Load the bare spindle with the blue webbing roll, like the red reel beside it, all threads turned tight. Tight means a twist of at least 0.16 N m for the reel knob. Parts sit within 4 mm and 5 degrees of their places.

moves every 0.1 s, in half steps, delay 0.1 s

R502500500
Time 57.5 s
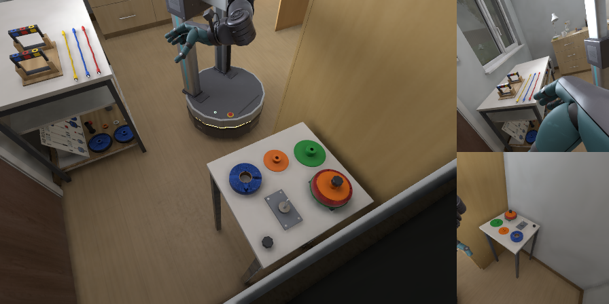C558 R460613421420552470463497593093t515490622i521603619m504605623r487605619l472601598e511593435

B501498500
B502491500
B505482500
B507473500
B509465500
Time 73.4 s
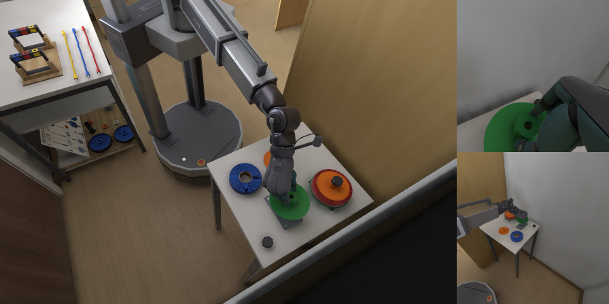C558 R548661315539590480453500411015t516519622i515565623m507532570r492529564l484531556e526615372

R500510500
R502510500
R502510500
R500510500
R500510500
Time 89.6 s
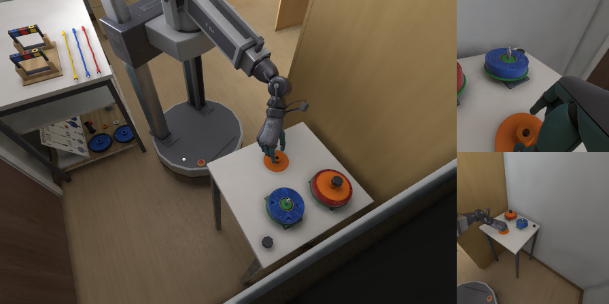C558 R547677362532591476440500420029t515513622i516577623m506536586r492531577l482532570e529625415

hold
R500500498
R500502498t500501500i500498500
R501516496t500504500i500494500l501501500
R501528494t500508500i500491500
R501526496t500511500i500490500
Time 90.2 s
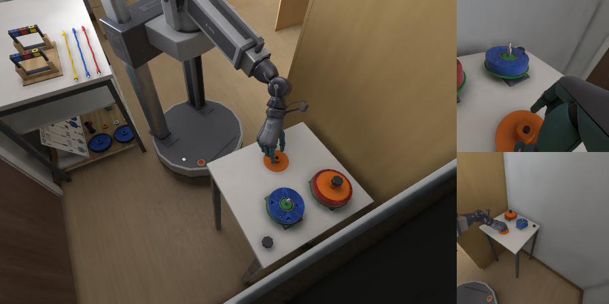C558 R547678362532592476440500420026t515516622i516578623m506537587r492531578l482532571e529627415

R500518498i500489499
R500510500t500506500i500494500
Ri500498500
Rt500505498i500495499m500499499r500500499l501500500
Rt501511496i502487497m500498496r500499496l501499496
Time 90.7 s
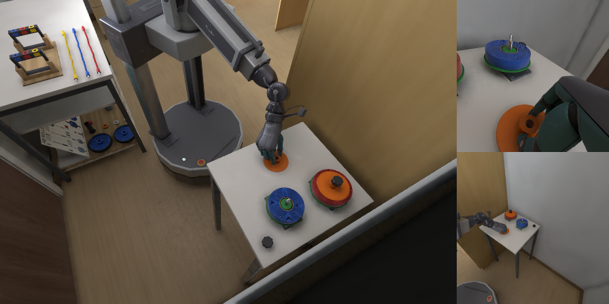C558 R547682361532592476440500420012t516525622i515568623m506537587r492531578l482532570e529630415

Rt501516494i503481495
Ri502483496m500498496r500499496l502499496
Rt501517495i502484496m500498496r500499496l502500496
Rm500498496r500499496l502500496
Rm500499496r500499496l501499496
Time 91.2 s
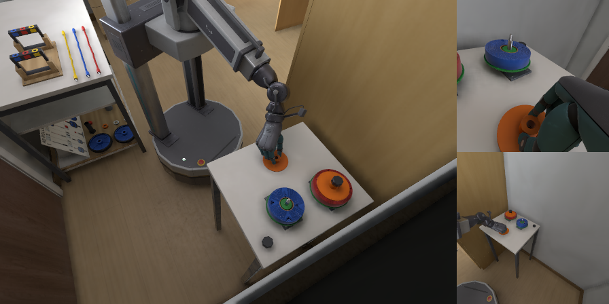C558 R547682361532592476440500420008t515526621i515565622m507534581r492530573l483531564e529630415

Rm500499496r500499496l501499496
R502494498t502516495m500499496r500499496l500499496
R502468498m500499496r500499496
R501438494500498500500m500499496r500499496l500500498
R500422478500496500500
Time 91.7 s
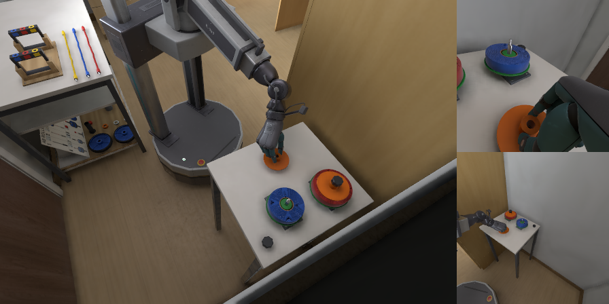C558 R547677361532592476440500420007t515527621i516565623m507532575r492528567l483530559e529628415

R500420457500494500500m500500497r500500497l500501499
R501438433500492500500
R502458414500492500500m500500497
R502470404498492500500r500501498
R501474402498492500500
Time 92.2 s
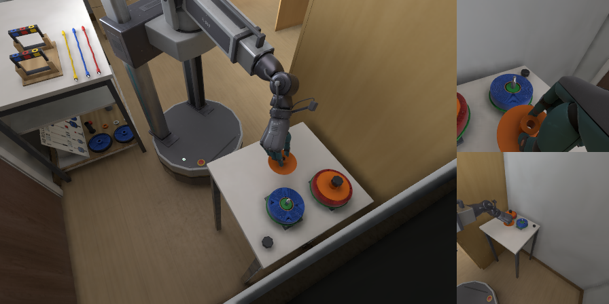C558 R548661345534592479446501416007t515527621i516565623m507532571r492528565l483531557e528613403

R501476402500492498500
R502478404500492498500
R502488414498494500500
R502500428498496500500
R503514453498496500500
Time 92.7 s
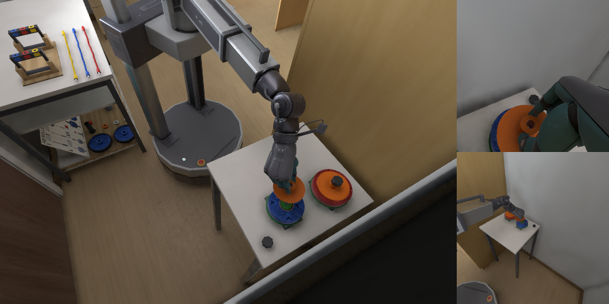C558 R548656320535592481452500412007t515527621i516565623m507532570r492529564l483531557e528609378

R499526476
R498520492
hold
hold
R502500500
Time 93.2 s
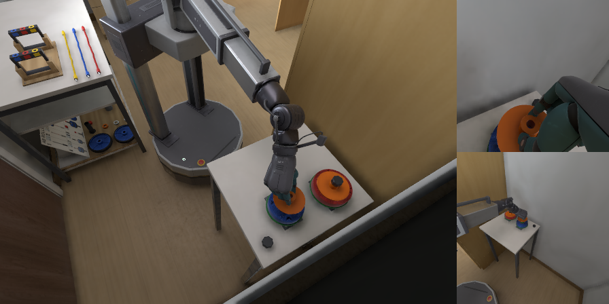C558 R548659315535592481453500412007t515527621i516565623m507532570r492529564l483531557e528612372

hold
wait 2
R502504500
R504506499
R504506499498500500500
R502506498
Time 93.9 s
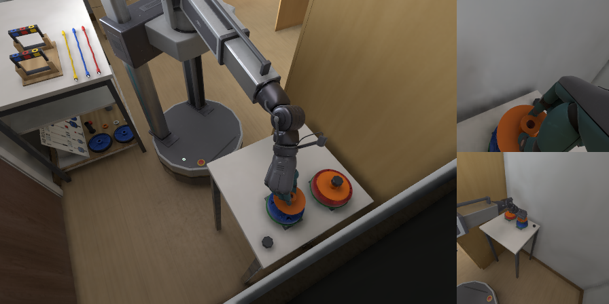C558 R549660315535592481453500412007t515527621i516565623m507532570r492529564l483531557e529613372

R500508498
R500510500
R500512500
R502512500
R500512500
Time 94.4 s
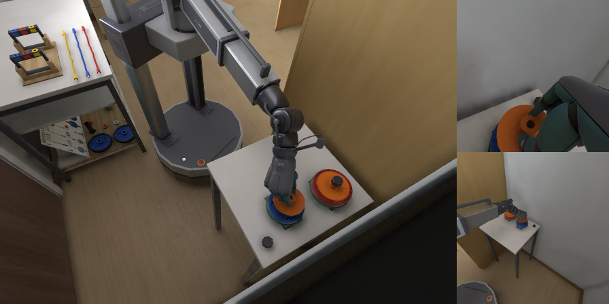C558 R549663315535591480453499412007t515527621i516565623m507532570r492529564l483531557e529615372

R500510500
R500510498
R502510498
R500510500
R500510500
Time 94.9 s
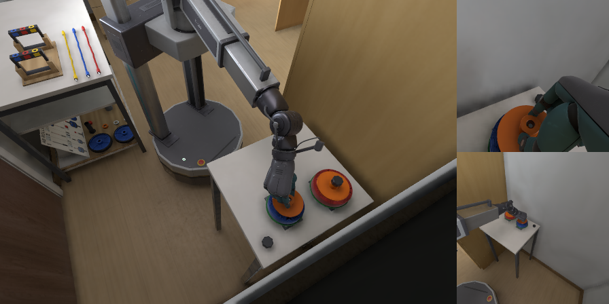C558 R549666315535591480453499412007t515527621i516565623m507532570r492529564l483531557e529618372

R502512500
R502512500
R500510500
R500510498
R500512498
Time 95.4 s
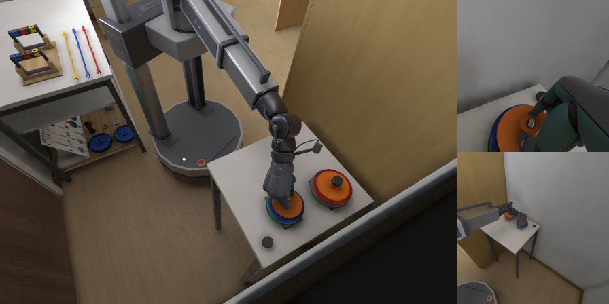C558 R549669315535591480453499412007t515526621i516565623m507532570r492529564l483531557e529620372

R502512500
R502510500
R500508500
R502500498
R502500498
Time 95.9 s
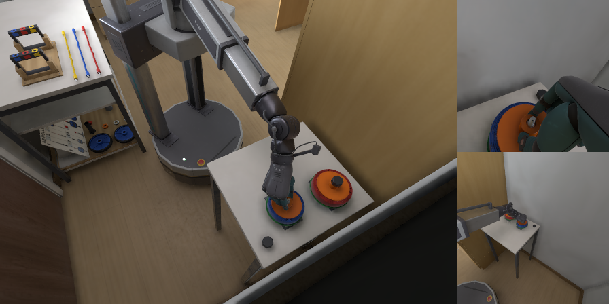C558 R549670315535591480453499412007t516527621i516565623m507532570r492529564l483531557e529622372

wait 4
Rt502514496i501485496
R502502500500498500500t501506499i501493499
Rt500499500i501500500r500500501
Ri501500500r500500499
Rt500499500i500501500r500500499
R500496498r500500499
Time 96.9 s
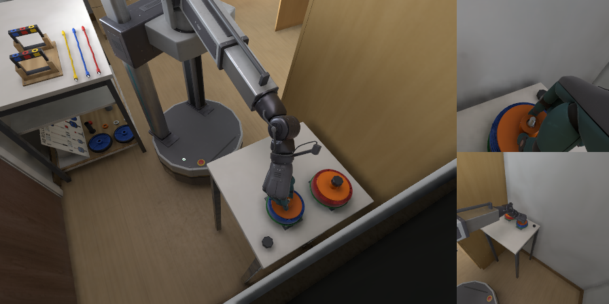C558 R549670315535591480454499411009t516525622i516567623m507532570r492529565l483531557e529622372

R499470496501498504500t500498500i500502500
R498446490503494507500t500494500i500506500m500500503r500500502l500500502
R484446471507488515500t500490500i500510500m500499506r499501507
R469458447508482521500t499490500i499512500m500502510r499501505l500500508
R460484428507480523500m500502509r499502509l500500510
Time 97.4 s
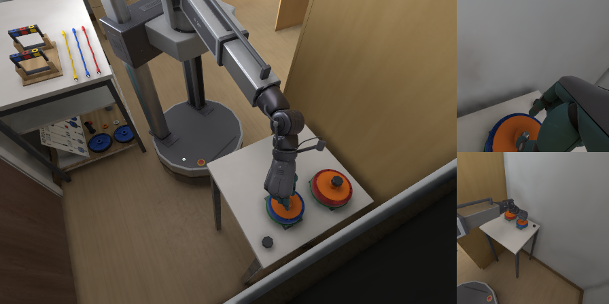C558 R547661312531594484458498409018t516520622i516573623m507532573r492529567l483531558e528613368

R454510421507480523500m500503508r500501503l500500507
R454526423509478523500i500502500m499503507r500501503l500500505
R458534431509478523500r500501503l500501502
R470548451506482521500l500501502
R484562471506484519500l500501502
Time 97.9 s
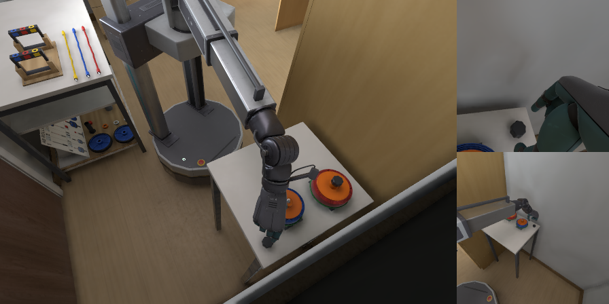C558 R535664293511599496478499402030t515513622i515582623m506535585r492531575l482531567e522613345

R496558489505488513500r500500501l500501502
R502544498502492510500l500501502
R502524502l500501502
R502508500
hold
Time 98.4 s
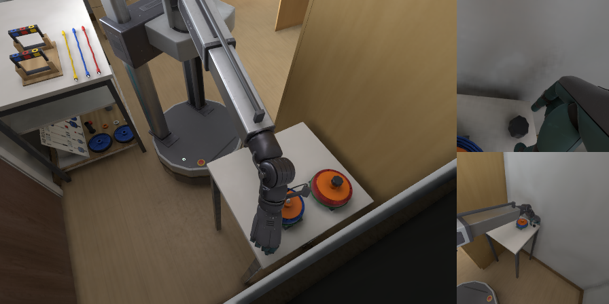C558 R532677289500600500488500401031t515513622i515582623m506536586r492531578l482532570e522623340

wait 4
R500498502
hold
hold
hold
R507510497t501502500i500495500
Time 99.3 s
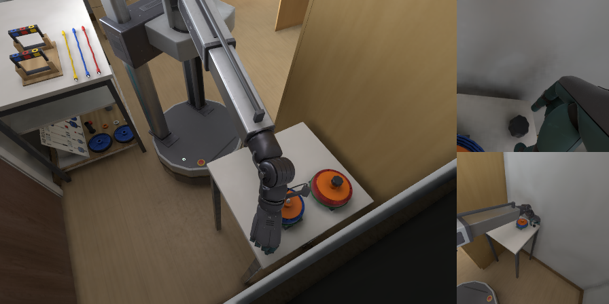C558 R532677290500600500488500401031t515513622i515582623m506536586r492532578l482532570e522623340

R511520494t501505500i500492500
R507524495t500509500i499489500
R502520498t500510501i500489500
R500514500t500507500i500489499
Rt500505500i500494500
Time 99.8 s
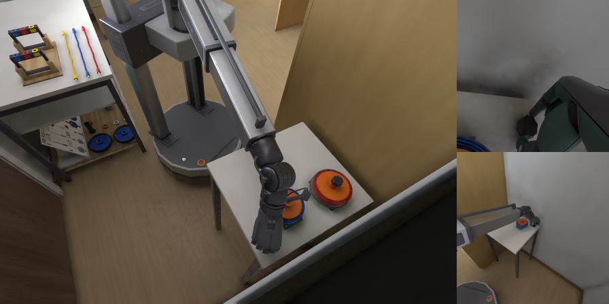C558 R533682289500600500488500401016t515522622i515569623m506536586r492532578l482532570e524627339

R502502500t500498500i500499500
Rt500506498i501493499m500500499r500499498l501500499
Rt501514496i502484497m501498496r500499496l501499496
Rt502520494i503479495l502499496
Rm501498496r500499496l502499496
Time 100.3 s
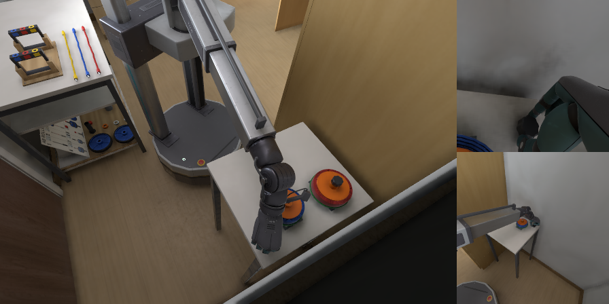C558 R534682289500600500488500401011t515524622i515565623m506535584r492531576l482532568e524628339

Rt502523493i504479494m500498496r500499496l502500496
Rm500498496r500499496l501499496
Ri503479494m500499496r500499496l501499496
R500496500500498500500m500499496r500499496l500499496
R500478500500492500500m500499496r500499496
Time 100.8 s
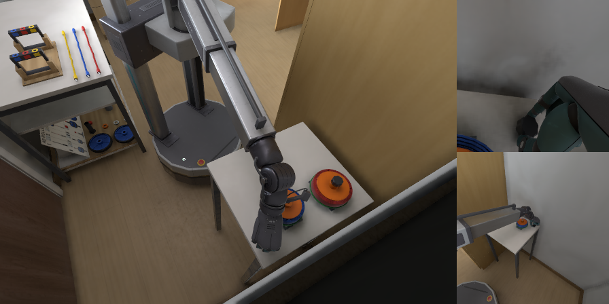C558 R534682289500600500488500401009t515524622i517564623m507532578r492529571l484530561e524628339

R502460500500486500500m500499496r500499496l500500498
R503462504500476500500m500500496r500499496l500501498
R503472507500466500500
R506476509500462500500
R506478509500462500500m500500497r500500497
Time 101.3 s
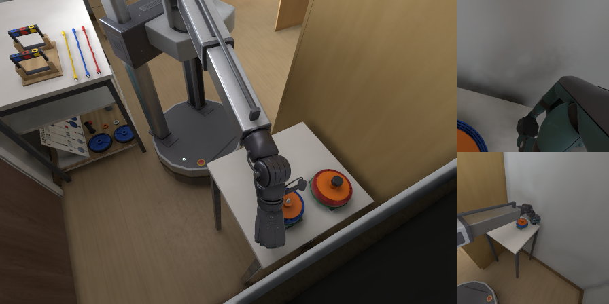C558 R534674290500600500510500400009t515524622i515564622m507532573r492528566l483531557e519621340

R509480513502464500500
R509482515502464500500
R511484516500462500500
R512486518500462500500
R510486518502462500500
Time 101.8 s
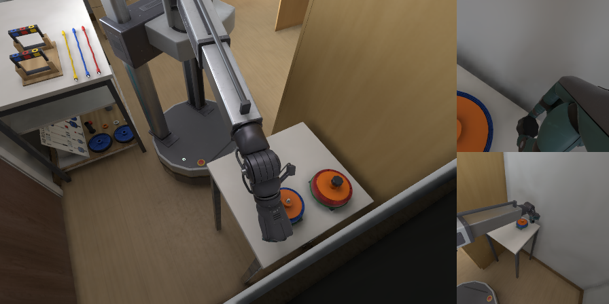C558 R537669294499600500544500410009t515524622i515564622m507532570r492528565l483531557e513616340

R510486518502462498500
R512488518500462498500
R512488518500462500500
R512488518502464500500
R512488518502464500500
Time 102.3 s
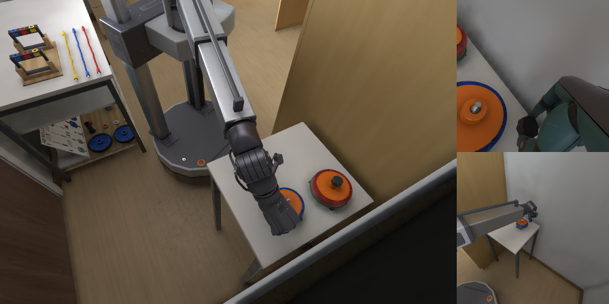C558 R540665299500600500573500431009t515524622i515564622m507532570r492528565l483531557e509613339

R512486518500462500500
R512486518500462500500
R512486518502462500500
R512488518502462500500
R512488518500464500500
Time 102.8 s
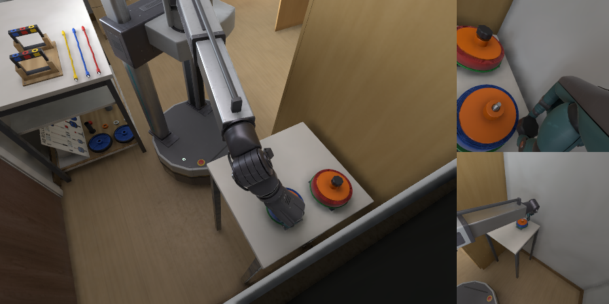C558 R542661304500600500592500461009t515524622i515564622m507532570r492528565l483531557e508610336

R512488518500464500500
R512486518502462500500
R512486518502462500500
R514488518502464500500
R514488518502464500500
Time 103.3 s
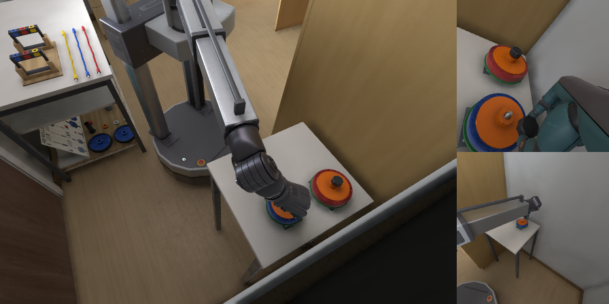C558 R545658309500600500600500496009t515524622i515564622m507532570r492528565l483531557e509607331

R512488518500462500500
R512492518500462502500
R512498520502464502500
R512504518502464500500
R511514514500470500500
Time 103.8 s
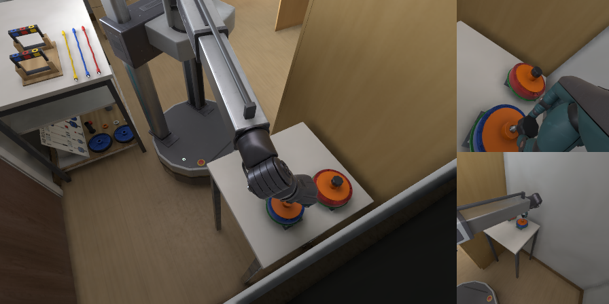C558 R549656315500600500595500531009t515524622i515564622m507532570r492528565l483531557e515605326

R508522509500478500500
R503516504502488500500
hold
hold
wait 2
R502504498
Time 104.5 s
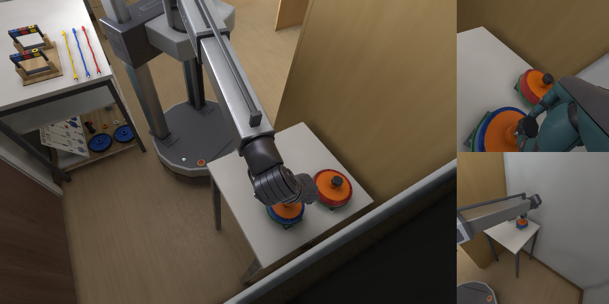C558 R550659316500600500590500544009t515524622i515564622m507532570r492528565l483531557e518608324

R502506498
R502506498
R500508498
R500510500
R502512500
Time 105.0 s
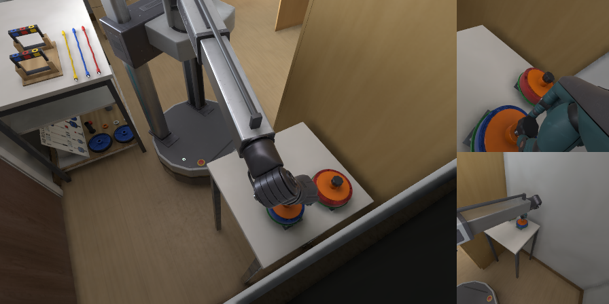C558 R550661316500600500590500544009t515524622i515564622m507532570r492528565l483531557e518609323

R502512500
R500510500
R500510500
R502510500
R502500500
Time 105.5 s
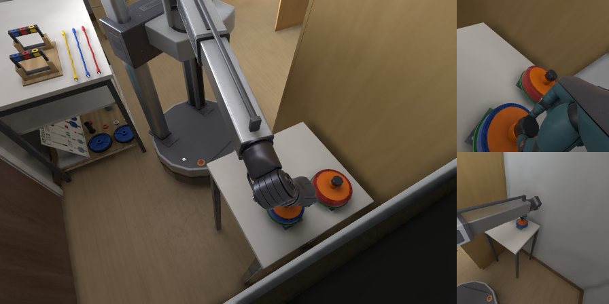C558 R550663316500600500590500544009t516524622i515564622m507532570r492528565l483531557e518611323

hold
hold
hold
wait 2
R502502498500540500500
R504502497498582500500
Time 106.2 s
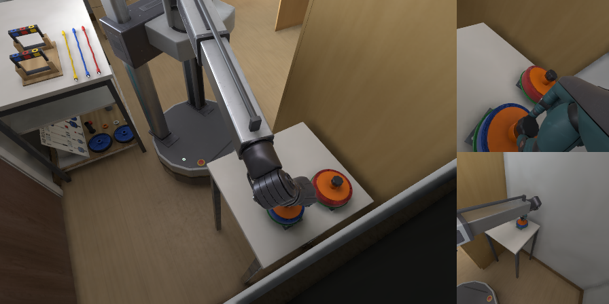C558 R550663316500600500592500540009t516524622i516564622m507532570r492528565l483531557e518611323

R504502497498598500500
R504502497500600500500
R501502496500600500500
R501502496498600500500
R502502498496600501500
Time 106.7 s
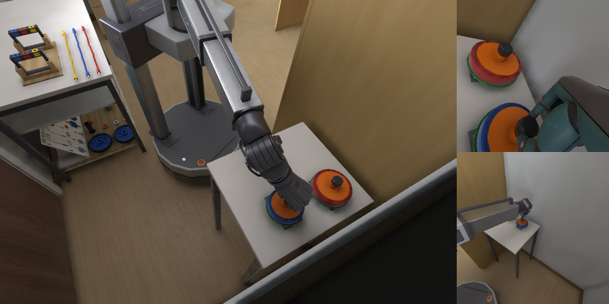C558 R550663315500600501588501452009t515524622i516564622m507532570r492528565l483531557e514611345

R502502498496598501500
R502502498498598500500
R500502498498600500500
R500502498498600500500
R500502498498600502500
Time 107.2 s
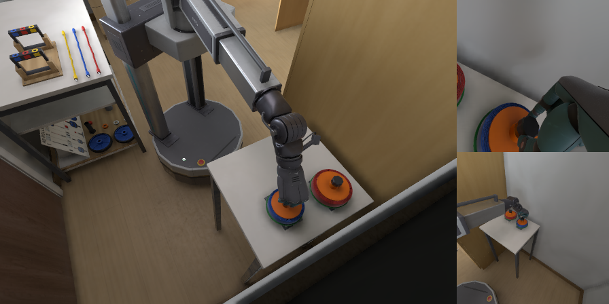C558 R549663315501600501515501401009t514524622i515564623m507532570r492528565l483531557e527611362

R500502498498600502500
R500500498498600502500
R500500498498600502500
R500500500498600502500
R500500500500600502500
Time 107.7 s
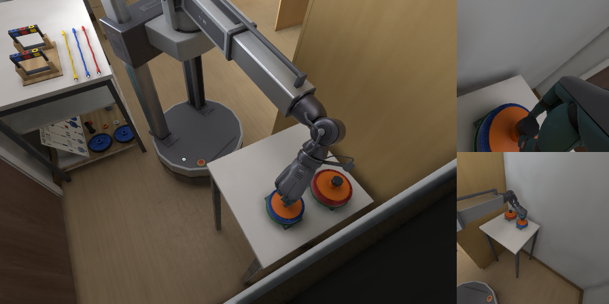C558 R549663315501600500430501429009t514524622i515564623m507532570r492528565l483531557e549611358

R500500500500594502500t505522493m500501500r499501498
R502500500500558502500
R502500500500522502500
hold
hold
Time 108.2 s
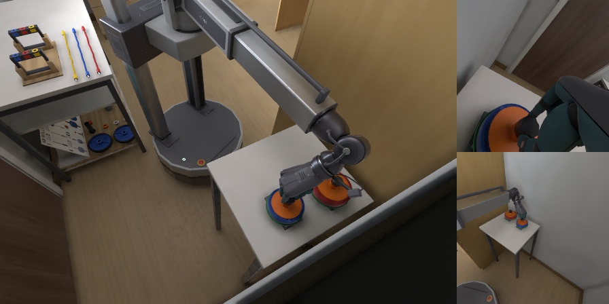C558 R548663315500600500403500476009t515524622i515564623m507533570r492529564l483531557e560611346

Rt503517495i502484496r500500499
R502500498500498500500t501506499i501494499l501500500
Rt500499500i500501500r499500500l501500500
R502500500500498500500r499500500l499500500
R502500500500492500500t500499500r500500499l500500501
R502500498500480500500t500499500i500499500r500500499l500500501
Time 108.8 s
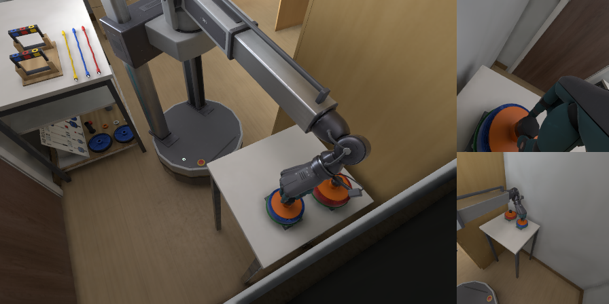C558 R548663315500600500403500475012t514523622i515567623m507533570r492528564l483531556e560611346

R500502500500446500500t500497500i500502500l501500500
R500502500502412500500t500494500i500508500m500500504r500500503l500500502
R500500502500396500500i500510500m500501506r500499505l500500508
R500498502500392500500t501498500i500507500m499502511r500502509l500500506
R500500502500390498500t501501500i500502500m500501506r500501506l500501508
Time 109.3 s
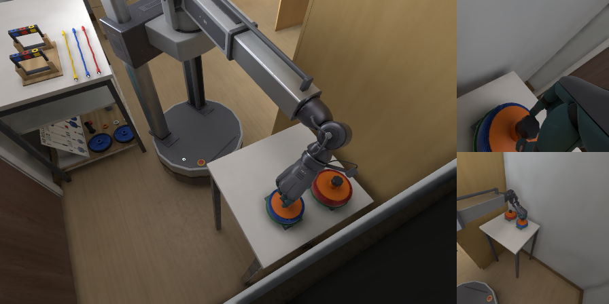C558 R549664315500600501434501425020t514518622i515574623m507533574r492528567l482531559e550611358

R500500500500390498500m500501503r500501504
R500500500500392498500m500501506r499502505l500501506
R498500500500392498500t500501500r500501503l500501502
R498500498500390498500r500501502l500501502
R500500498499390496500m500501503r500501501l500501502
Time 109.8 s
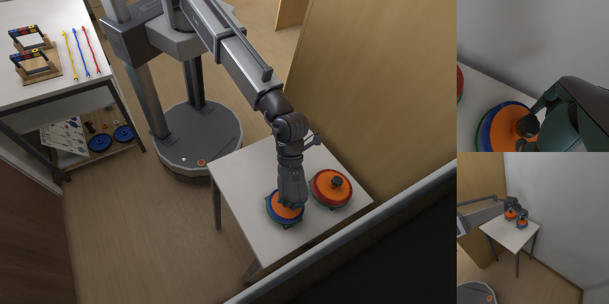C558 R549664316499600501530501405021t515519622i515576623m507535584r491530576l482532568e526611362

R502500498501392496500m500501502l500500503
R502500498502392498500l500500501
R502498500502390498500l500500501
R500498500504390497500
R500500498504390497500
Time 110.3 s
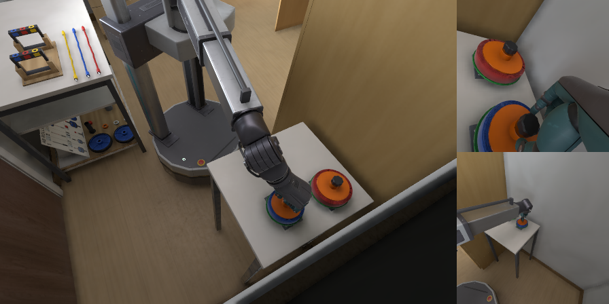C558 R549664316499600499597501476022t515519622i515576623m507536587r492531578l482532570e513611342

R500498498504398497500
R502498498502436500500
hold
R500498502502496500500
hold
